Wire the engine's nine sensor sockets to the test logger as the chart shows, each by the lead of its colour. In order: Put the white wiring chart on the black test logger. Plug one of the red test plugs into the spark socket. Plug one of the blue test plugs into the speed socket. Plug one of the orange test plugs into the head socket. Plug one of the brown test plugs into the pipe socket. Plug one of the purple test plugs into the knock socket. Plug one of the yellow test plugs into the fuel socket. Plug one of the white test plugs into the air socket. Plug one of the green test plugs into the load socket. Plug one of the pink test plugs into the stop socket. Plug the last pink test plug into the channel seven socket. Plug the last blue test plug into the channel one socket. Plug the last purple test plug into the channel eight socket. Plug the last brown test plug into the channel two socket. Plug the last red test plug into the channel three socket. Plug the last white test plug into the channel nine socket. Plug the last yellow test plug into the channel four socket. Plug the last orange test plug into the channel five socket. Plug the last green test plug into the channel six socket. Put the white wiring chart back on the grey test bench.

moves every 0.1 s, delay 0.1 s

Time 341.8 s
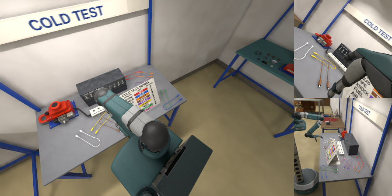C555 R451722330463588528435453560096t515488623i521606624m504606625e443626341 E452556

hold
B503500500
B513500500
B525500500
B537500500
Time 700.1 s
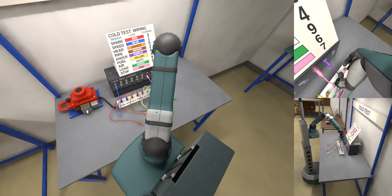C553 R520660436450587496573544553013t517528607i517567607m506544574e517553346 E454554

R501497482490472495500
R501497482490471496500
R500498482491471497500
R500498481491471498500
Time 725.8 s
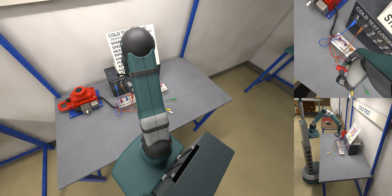C553 R476657378528566430473575560002t518534606i519557607m507545562e494544334 E454554

R498501512508527499500t502512494i503487492
R497501513509528500500t502514493i503486491
R497501512509528500500t502515492i503485490
R497501511508527501500t502516492i503484490
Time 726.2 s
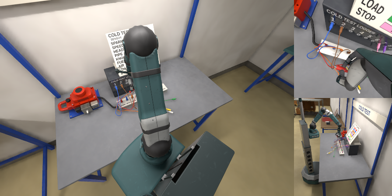C553 R474658384500575434503566575002t518534606i519557607m507545562e496542332 E454554

R497502512508527502500i503484490
R497503512508527503500
R498503511508527503500
R498504511507527504500
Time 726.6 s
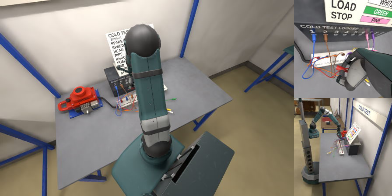C553 R472659390474581448533558575002t517534606i519557608m507545562e497541330 E454554

R497505511507526505500
R497505510507526506500
R496505510507526506500
R496507511507527507500
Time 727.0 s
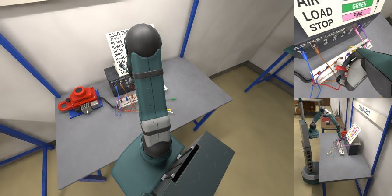C553 R470661395452583472557554562002t517534606i519557608m507545562e497540328 E454554

R496509512507527508500
R496511512506526509500
R494518515506523509500
R492527519505518508500
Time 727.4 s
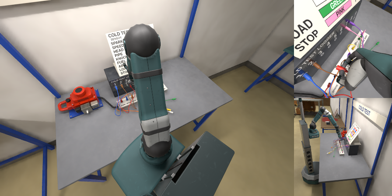C553 R467664401437578502571557542002t517534606i519557608m507545562e496541330 E454554

R490532522503510505500
R490531522
R491523519
R493513516
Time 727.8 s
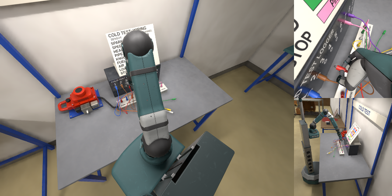C553 R463677410433572516573561532002t517534606i519557608m507545562e492550341 E454554

R496505510
Rt503512494i503487492
Rt502508497i502491495
Rt502507497i502492495
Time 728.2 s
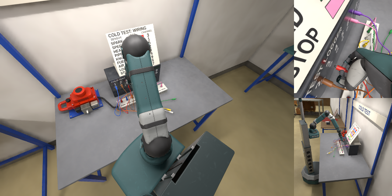C553 R460680415433572516573561533002t517534606i519557608m507545562e491554345 E454554

hold
R500499504500499499500
R499498507499498499500
R498498507
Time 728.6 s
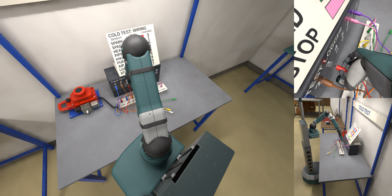C553 R460680416433572516573560533002t518534606i519557608m507545562e491554345 E454554

R498499505
R498500504
R498500503
hold
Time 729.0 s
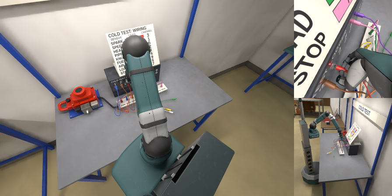C553 R460680418433573514573560533002t518534606i519557608m507545562e490555346 E454554

Rt501509496i501490494m500500501
Rt502511495i502489493
Rt502512494i502487492
R500499502t502511495i501487492
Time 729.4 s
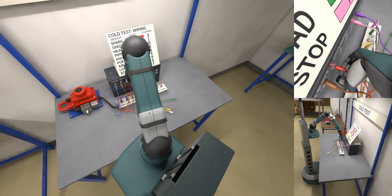C553 R459680418433573514573560533002t518534606i519557608m507545562e490556346 E454554

R498498503t502513494i497485489
R498499502t503514493i500484489
R498500503t503513494i502486491
R498500504500499500500t504514493i503485490
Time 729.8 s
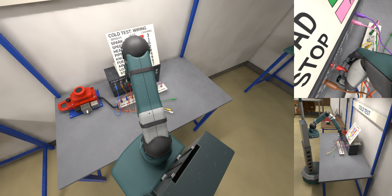C553 R459679419433573514573560533002t517534606i519557608m507545563e490556346 E454554

R497499504t504516492i503483489
R496499505
R496500506i504484489
R496499507
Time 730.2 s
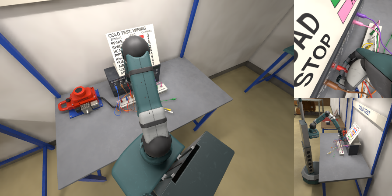C553 R459679419433573514572560534002t517534606i518557608m507545563e490556347 E454554

R496499507
R496499506
R497499506
hold
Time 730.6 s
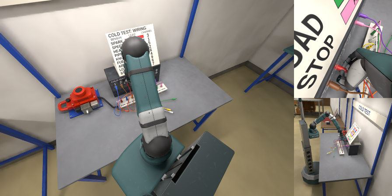C553 R458679420433573513572560533001t517535606i518557608m507545563e489557347 E454554

hold
R498499502t503512495i503487492
R500499500t501504499i501495498
R500499499t500499500i500501500
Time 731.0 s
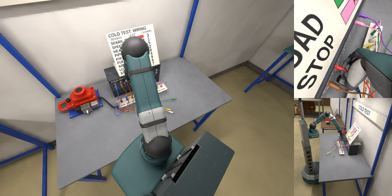C553 R458679420433573514572560533001t517535606i518557608m507545563e489557347 E454554

R501498499t500496501i500503500
R506494497500501500500t500495500i500504499
R512487493500502500500t500491501i499508499m500499505
R517474491500502500500t500496499m500500506
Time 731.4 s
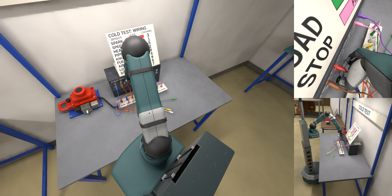C553 R458679420433573514572560534005t517533607i518560609m507545563e490555346 E454554

R519465491499501499500t500498500i499504500m500500506
R521464492498494496500m500500506
R523469493496486493500
R524480495495478491500m500499504
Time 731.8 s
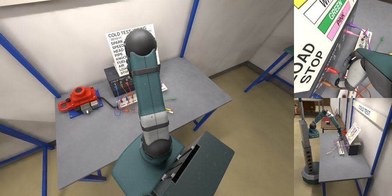C553 R467665416435575513574559534013t517527607i517567608m507545570e496546337 E454554

R525490497494474490500
R524495497493473491500
R523496497493473492500
R523497496493473493500
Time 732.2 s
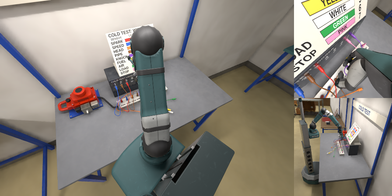C553 R478660413446583485566552554013t517527607i517567608m507544574e500544335 E454554

R522497496493473494500
R521497495493472495500
R520498495493472496500
R519499494493472497500
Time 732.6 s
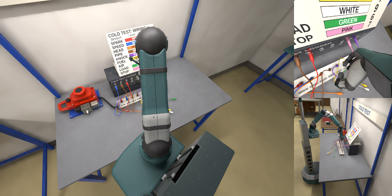C553 R488658410465584458545554572013t517527607i517567608m507544574e504546338 E454554

R519499493492472498500
R519499492492471499500
R518499492492471500500
R518500491492471501500
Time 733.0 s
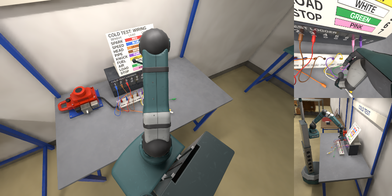C553 R497658406490579440514561578013t517527607i517567608m507544574e506548341 E454554

R518500490492471502500
R517500490493471503500
R517500489492470504500
R516501488492471505500
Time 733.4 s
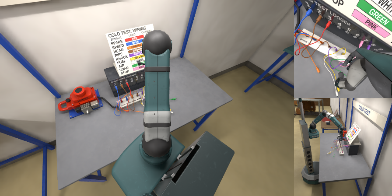C553 R506657402516572432480569569013t517527607i517567608m507544574e508551344 E454554

R516501488493472506500
R516502488493472507500
R516504487492471508500
R515505486492472509500
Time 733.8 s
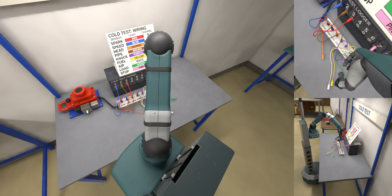C553 R514658397538567437448572546013t517527607i517567608m507544574e510552346 E454554

R515507486493472510500
R515508486493473510500
R515509486493474511500
R515511486493474512500
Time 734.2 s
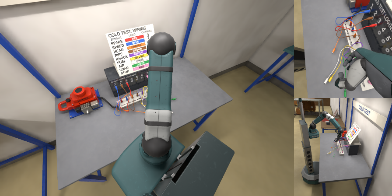C553 R522660391553568449426567512013t517527607i517567608m507544574e513554347 E454554

R515514485493474513500
R514516485494475514500
R513517485494476514500
R513520485494477515500
